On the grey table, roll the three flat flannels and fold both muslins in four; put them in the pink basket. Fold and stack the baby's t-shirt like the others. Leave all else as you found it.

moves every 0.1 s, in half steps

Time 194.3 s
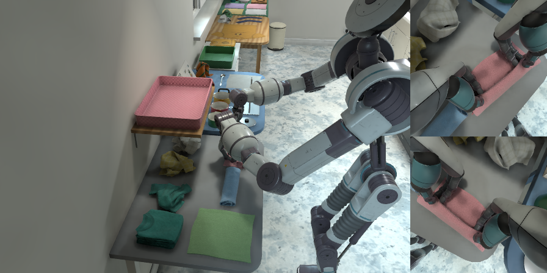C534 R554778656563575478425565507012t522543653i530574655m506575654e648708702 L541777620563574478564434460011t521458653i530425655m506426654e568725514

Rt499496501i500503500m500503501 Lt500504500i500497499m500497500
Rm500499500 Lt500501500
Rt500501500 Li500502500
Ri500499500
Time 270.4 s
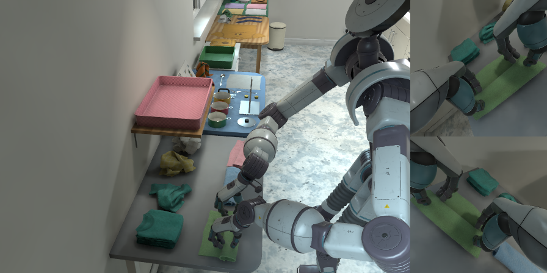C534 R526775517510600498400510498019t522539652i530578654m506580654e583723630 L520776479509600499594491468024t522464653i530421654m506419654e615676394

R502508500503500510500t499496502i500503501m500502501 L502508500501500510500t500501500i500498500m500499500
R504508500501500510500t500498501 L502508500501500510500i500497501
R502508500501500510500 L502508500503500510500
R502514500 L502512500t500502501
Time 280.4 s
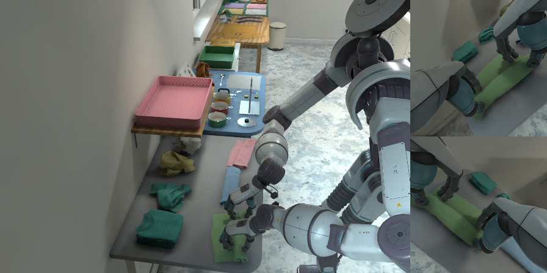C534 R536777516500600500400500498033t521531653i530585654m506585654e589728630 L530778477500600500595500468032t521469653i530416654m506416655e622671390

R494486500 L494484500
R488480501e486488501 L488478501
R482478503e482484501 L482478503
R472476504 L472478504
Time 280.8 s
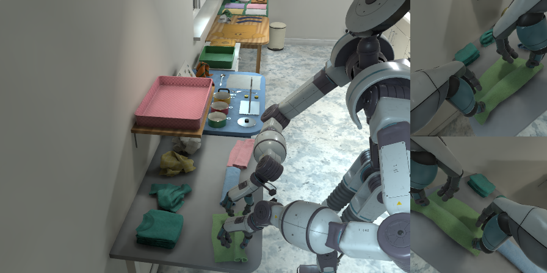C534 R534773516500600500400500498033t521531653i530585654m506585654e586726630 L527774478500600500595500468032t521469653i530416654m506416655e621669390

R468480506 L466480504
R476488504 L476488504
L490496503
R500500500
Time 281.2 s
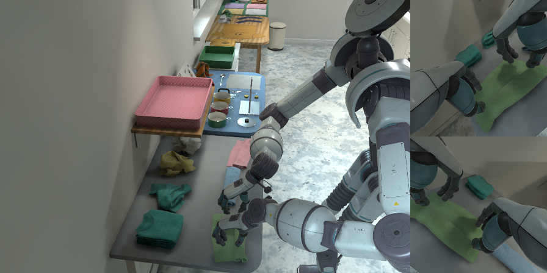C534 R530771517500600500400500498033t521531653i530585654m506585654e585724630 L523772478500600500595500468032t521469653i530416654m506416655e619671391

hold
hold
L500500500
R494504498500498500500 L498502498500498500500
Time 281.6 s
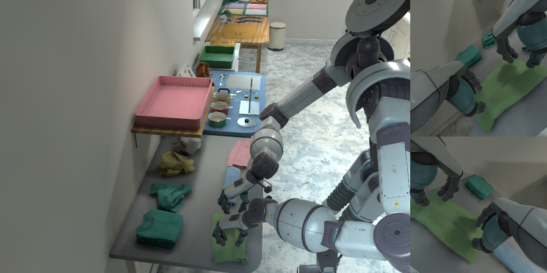C534 R530771517500600500400500498033t521531653i530585654m506585654e585724630 L523771478500600500595500468032t521469653i530416654m506416655e619671391

R482510497500492502500 L492508495500492500500
R474512494500488502500 L487514493500488502500
R472514494500488502500 L487516493500488502500
R470512494500488500500 L487514491500488502500
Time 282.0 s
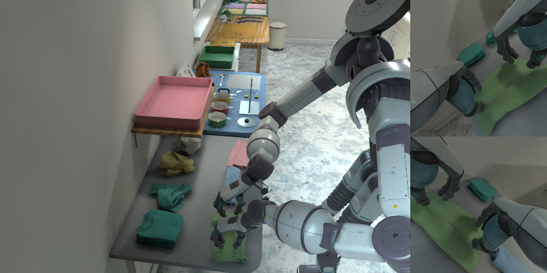C534 R524774516499600500400499491033t521531653i530585654m506585654e583723630 L521774477499600500597501475032t521469653i530416654m506416655e620674392

R470514494500488502500e486486503 L489514493500488502500e496514506
R470512494498488502500e484484503 L487514493500488502500
R472514494498488502500 L487514493500488502500
R476514496498490500500 L489516493498490500500
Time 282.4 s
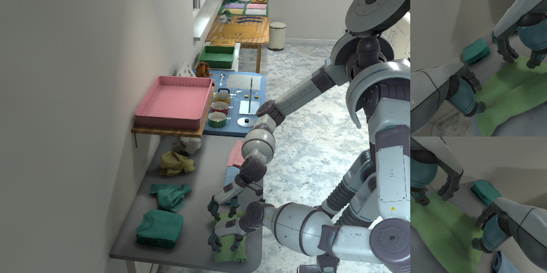C534 R518777515498600500402498482033t521531653i530585654m506585654e580720631 L518777475498600501599502483032t521469653i530416654m506416655e619677393

R488514497 L496516496
R498516500 L500518500
R502518500 L502518500
R500518500 L500518500
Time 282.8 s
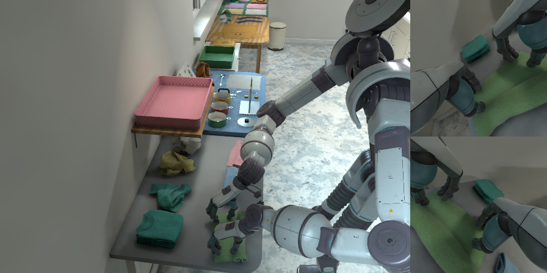C534 R518780514499600500402499481033t521531653i530585654m506585654e581721630 L518780475499600500599501484032t521469653i530416654m506416655e619680395

R500518500 L500518500
R500516500 L500516500
hold
R500502500
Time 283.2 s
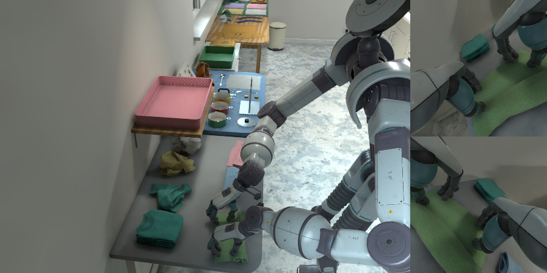C534 R518782514498600500402498481033t521531653i530584654m506585654e582722630 L518782475498600500599501484032t521468653i530416654m506416654e620682395

Rt500502500i500499500m500499500
Rt501506499i500497499m500498499
Rt501514497i500491498m500495499 Lt500498500i500502500m500503500
Rt502523494i500485496m500492498 Lt500496500i500504500m500505500
Rt503526491i500483495m500491497 Lm500505500
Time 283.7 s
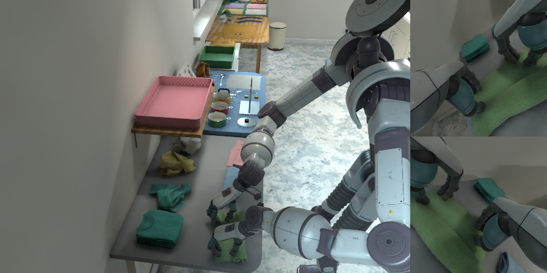C534 R518782514499600500402499481011t522545650i530575652m506579653e582722630 L518782475499600500599501484029t521467653i530418654m506419655e620682395

Rt502519493i500487496m500492497 Lt501496500i500504500m500505500
Rt501511496i499491498m500494499 Lt501496500i500504500m500505500
Rt501509497i499491497m501495499 Li500504500m500505500
Rt502510497i499489497m501495500 Lt500496500i500504500m500505500
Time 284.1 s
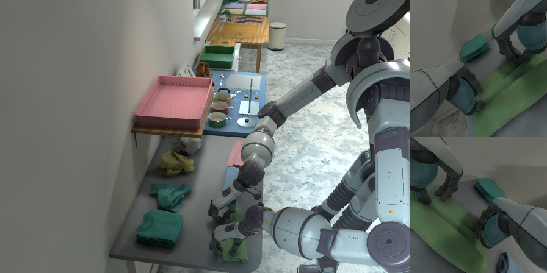C534 R518782514498600500402498481000t522557647i529569652m506571651e582722630 L518782475498600500599501484020t521464653i530423654m506425655e620682395

Rt502512496i500487496m500495500 Lt500496500i500504500m500505500
Rt502513495i500486495 Lt500495500i500505500m500506500
Rt503514494i500485494m500496499 Lt500495500i500505500m500506500
Rt503515494i500484494m500496499 Lt500495500i500505500m500506500
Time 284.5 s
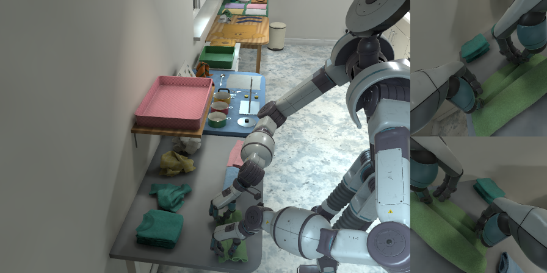C534 R518782514498600500402498481000t522557648i530569652m506566651e582722630 L518782475498600500599501484010t521460653i530428655m506431655e620682395

Lt500494500i500505500m500506500
Rt503515494i499484494m500497499 Lt500494500i500505500m500506500
Rt502516493i498483494m500497499 Lt500494500i500505500
Rm500497499 Lt500493499i500506499m500503499
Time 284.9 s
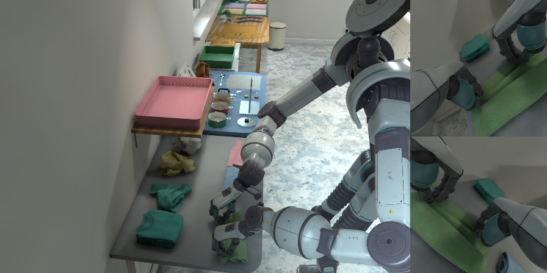C534 R518782514498600499402498481000t522557649i530569653m506564651e582722630 L518782475498600500599502484000t521456654i530434655m505437655e620682395

Rt503517493m500496499 Lt500492499i500506499
Ri499482492 Lt501492498m501504499
Rt503518492 Lt502480493i499511495m501507496
Rt503519492i499481492m501497499 Lt504469487i499519491m501511494
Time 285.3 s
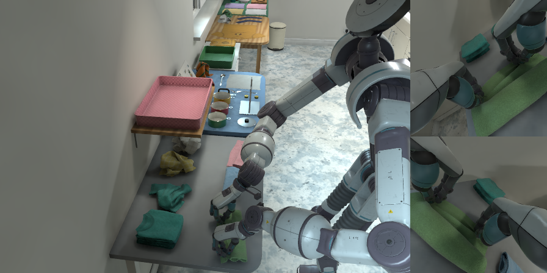C534 R518782514498600499402498481000t522557649i530568654m506563651e582722630 L518782475498600500599501484000t521451653i530439654m506439655e620682395

Lt504468486i499519491m501511494
hold
Ri499480492m500496498
Rt503519491
hold
Ri499479491
R500500500 L500502500
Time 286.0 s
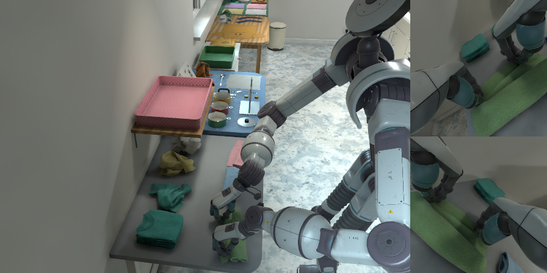C534 R518782514498600499402498481000t521558650i530569654m506562651e582722630 L518782475498600500599502484000t520449653i528438654m506440654e620682395

R500496500 L500496500
R500490500 L500492500
R500486500 L500488500
R500484500 L502486500
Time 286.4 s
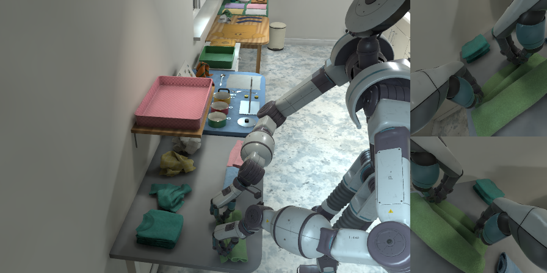C534 R518780514498600500402498481000t522558650i530568654m506562651e581721630 L518781475498600500599502484000t519448653i528437654m507442654e620681395

R502484500t503520491e492490503 L502484500
R500474500500502500500e488488503 L498474500500502500500
R498454502500506500500e486486499 L490452503500506500500
R496438502500508498500m500496499e484486497 L484436503500508498500
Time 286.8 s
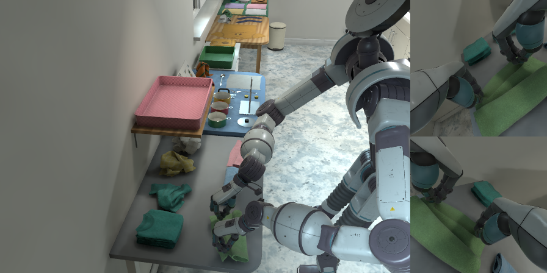C534 R518774515498600500401498483000t522558650i530569655m506562651e579719631 L518775475498600500598502483000t520448653i528437654m507442654e619677393

R496430502500510498500e483484493 L482430503502510498500
R498432502502510498500e481484491 L482432503502510498500
R496430502502510498500t503520490e481482489 L482432503500510498500
R498446500t502514493i499483493m500498499e483484491 L486446501500508498500
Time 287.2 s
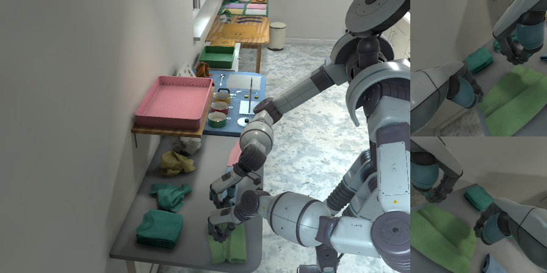C534 R517760515499600500401499490000t522558650i530569655m506561652e576716630 L514760476499600500597501476000t520448653i528437655m507442654e616668391

R498474500500504498500t501507496i500488496m500501500
Rt500499499i500493498m500503501 Lt502493498i501505498m500497500
Rt499493501i500499500m500505502
Rt499493501 Lt502491497m499498499
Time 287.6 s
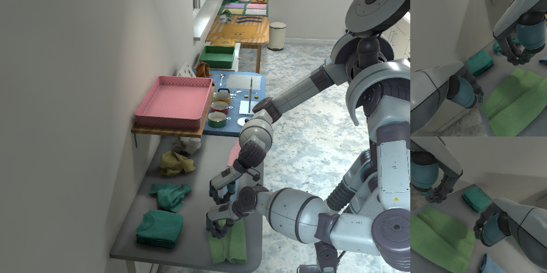C534 R517757515500600500400500491000t521554650i531568655m506564653e575715629 L513757476500600500597500474000t520449653i530436655m506439654e616666391

Rt499495501m500503502 Lt502488495i500508496m499501498
Rt501505499i500495499m500499500 Lt502490496i500507497m500500499
Rt500494502i500500501m500500501 L500500500t501493497i500505498
R498500498t500496502i500499501m500499501 L498498500t500500499i500501499m500498501
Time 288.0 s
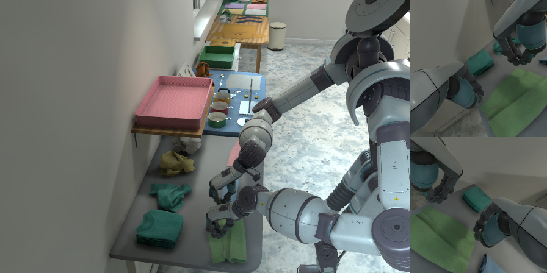C534 R517757515500600500400500491000t521550651i531566655m506565654e575715629 L513757476500600500597500474000t520447652i530436655m506438653e616666391

Rt500497501 Lt500501500i500501500
Rt500501501m500499500 Lt500501500i500501500m500498501
Ri500499499 Li500501500
Rt500502500
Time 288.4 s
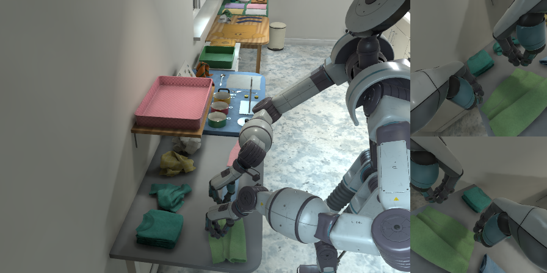C534 R516757515500600500400500491000t521547653i531565655m505565655e575715629 L513757476500600500597500474000t520450652i531435655m506437654e616666391

R498504500t500499500i500505500m500504500 L500504500i500500499
R494512500500496502500t501495500i499508500m500508500 L498512500500498500500t501506501i500493501m500492501
R490520499500494502500t501492501i499510500m500511500 L496520498500494500500t501517501i501483502m500482501
R488522499500494502500t500490501i500510500m500511500 L496522496500494502500t501521501i500481501m500485500
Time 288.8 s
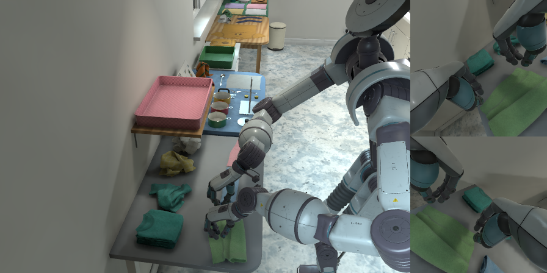C534 R515759515499600500401499489009t521543653i530572655m505573655e575715629 L513759476500600500597500476009t521457653i531428656m506428655e616668391

R488522497500494502500t500489500i500511500m500511500 L496522496498494502500t500515500i499484500m500485500
R488522497500494502500t500489500i500511500m500510500 L496522496498494502500i499492499
R488522497500494502500m500507500 L496524498500494502500m500495500
R486520497500494502500 L496522496500494502500
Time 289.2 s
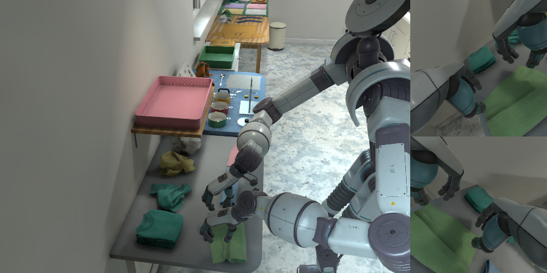C534 R513763514498600500401498485034t521531654i530586655m505585655e575716629 L512763475498600500598502480038t521471653i530413655m506413655e616672392

R486522497500494502500 L496524498500494502500t500499500i500501499
R488524497498494502500 L496522496500494502500
R490524497498494502500e498498504 L496522496500494502500
R488524499500494502500 L496522496500494502500
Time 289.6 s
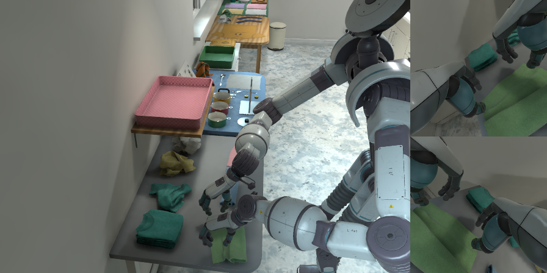C534 R510768514497600500402497481036t521530654i530587655m505587655e576716629 L511768475497600500599503484037t521471653i530414654m506413654e616676394

R488522499500494502500 L498524498500494502500
R492522499 L498524498
R498524500 L500524500
R502524500 L500524500
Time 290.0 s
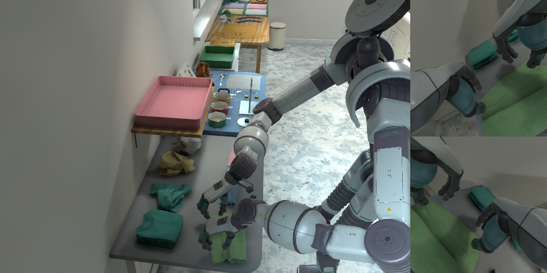C534 R508773513496600500402496478036t521530654i530587655m505587655e576716629 L510773474497600500599503487036t521471653i530414654m506413654e617680395

R502526500 L500524500
R500524500 L500524500
R500524500 L500524500
R500520500 L500520500
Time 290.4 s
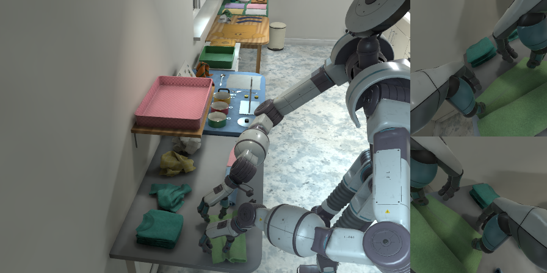C534 R508778513496600500402497478036t521530654i530587655m505587655e577718628 L510778474497600500599503487036t521471653i530414654m506413654e617683396

R500516500 L500516500
R500514500 L500514500
R500514500 L500516500
R500516500e500500500 L500516500
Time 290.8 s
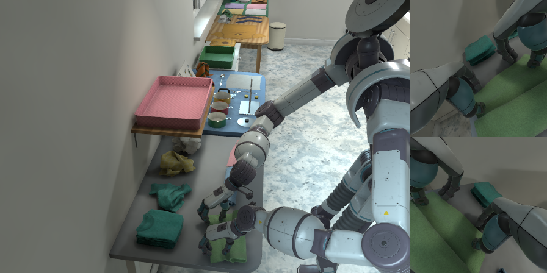C534 R508781513496600500402496478036t521530654i530587655m505587655e578719628 L510781475496600500599504487036t521471653i530414654m506413654e617685397

R500514500 L500514500
hold
hold
Lt501500500
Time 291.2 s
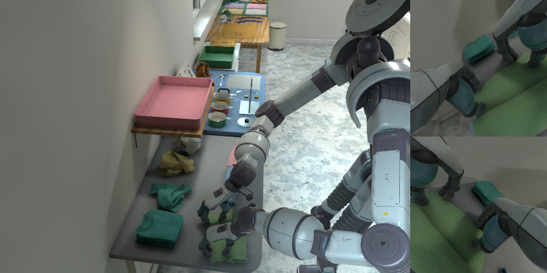C534 R508782513496600500402496478036t521530653i530587655m505587655e578719628 L510782475497600500599503487036t521470653i530414654m506413654e617686398

hold
Rt500504500i500497500m500497500 Lt501499500i500501500m500502500
Rt500507500i500495500m500494500 Lt500496500i500503500m500505500
Ri500495500
Rt501506500i500494500m500494500 L500504500t500496500i500503500m500505500
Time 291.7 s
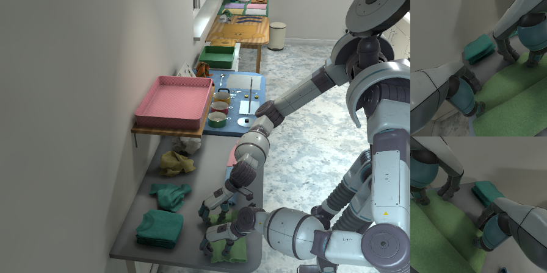C534 R509782513497600500402497478025t521535654i530582655m505581655e578719628 L510782475497600500599503487030t521468653i530416654m506418654e617686398

Rt501505500i500494500m500494500 Lt500496500i500503500m500505500
Rt500505500i500494500m500494500 Li500503500m500505500
Rt500506500i500494500m500494500 Lt501496500i500503500m500505500
Rt500506500i500494500m500494500 Lt501496500i500503500m500505500
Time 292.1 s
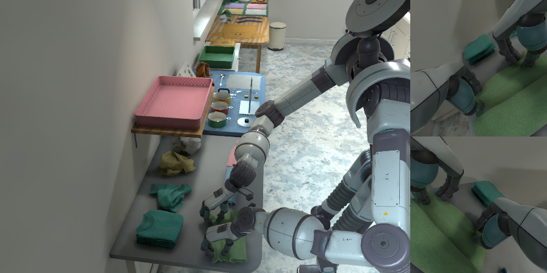C534 R509782513496600500402497478012t521541654i530574655m505573655e578719628 L510782475497600500599503487022t521465653i530420654m506424655e617686398

Rt500506500i500494500m500494500 Lt501496500i500503500m500505500
Rt500507499i500493499m500494499 Lt500496500i500503500m500505500
Rt500507499i500493499m500494499 Lt500495500i500503500m500505500
Rt500507500i500494500m500494500 Lt500495500i500504500m500505500
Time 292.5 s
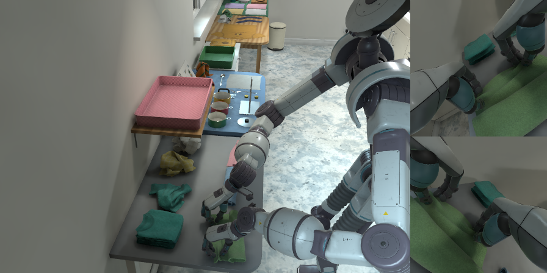C534 R509782513496600500402496478001t521546654i530568655m505566655e578719628 L510782475497600500599503487013t521461653i530424654m506430655e617686398

Rt500502500i500494500m500495500 Lt500495500m500505500
Ri500493499m500495500 Lt500495500i500504501m500506500
Rt501510498m501497499 Lt500495500i500504501m500506500
Rt501514496i499493497m501496498 Lt500494500i500505500m500506500
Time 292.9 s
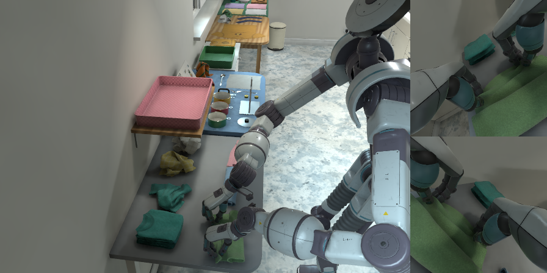C534 R508782513496600500402496478000t521545655i530565656m506563655e578719628 L510782475496600500599503487003t521457654i530429655m506436655e617686398

Rt501516496i499491497 Lt501494499i500507499m500504499
Rm500496498 Lt501497500i500507500
Lt501498499i500506500
Rm500495498 Lt501496499i500506499
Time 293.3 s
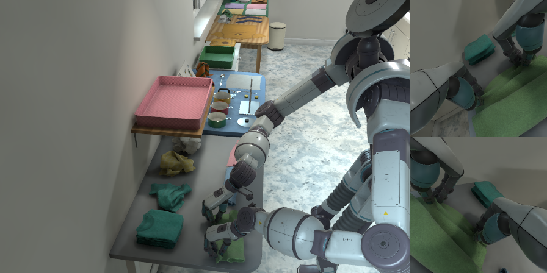C534 R508782513496600500402496478000t521546655i530565656m505563655e578719628 L510782475496600500599504487000t521457654i530435656m506437655e618686398

Rt502515496 Lt501491498i500505498m500504498
Lt501487497i499506497m500505498
Lt501486496i499507497
Li499507497
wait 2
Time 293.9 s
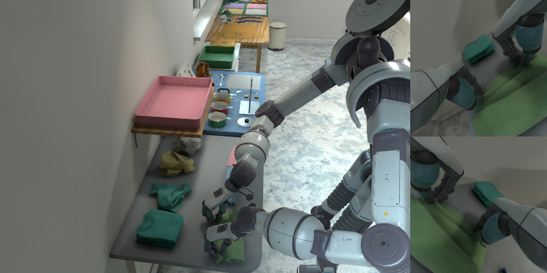C534 R509782513496600500402496478000t521546655i530565656m505562655e578719628 L510782475496600500599504487000t521455654i530434655m505438656e618686398

R500498500 L500498498
R500490502 L500490498
R500484502 L500484498
R500480500t501516495 L502480500
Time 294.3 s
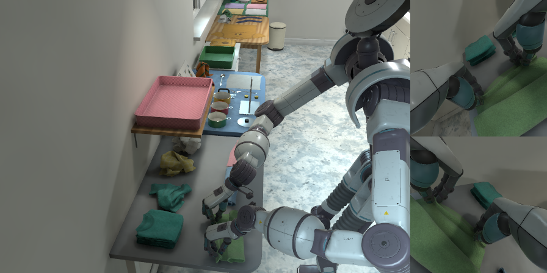C534 R508780513496600500402496478000t521546655i530565656m505562655e578719628 L510780474496600500599504487000t521455654i530434655m505437656e618685397

R504476502500502498500 L502476502500502498500
R508472503500504498500 L502474504500504498500
R508470505500506498500 L500470506500506498500
R508470505500506498500e494492502 L502470506500506498500
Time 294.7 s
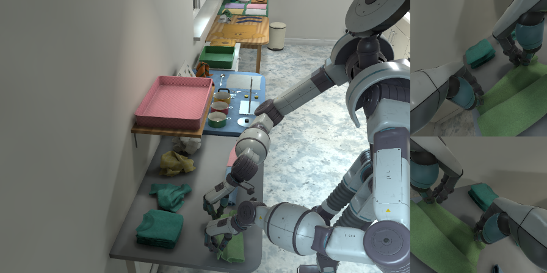C534 R510774514497600500402497481000t521547655i530565656m505562655e578718629 L511774475497600500599503484000t521455654i530434655m505438656e617681396

R508470503500506498500e492490503 L500468504500506498500
R508470503500506498500 L500472504500506498500
R508484501 L502484502
hold
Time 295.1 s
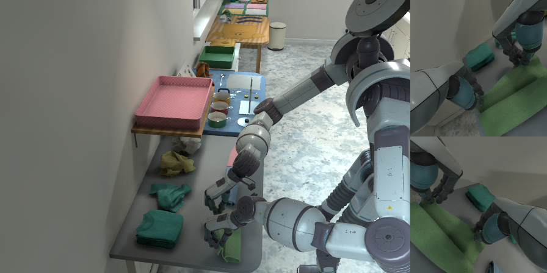C534 R511769515498600499401498484000t521547655i530565656m505562655e577717630 L511769476498600500598502481000t521455654i530434655m505438656e616677394

R502500500502500500500 L500500500
hold
hold
R500502500 L500500500
R498496500 L498494500
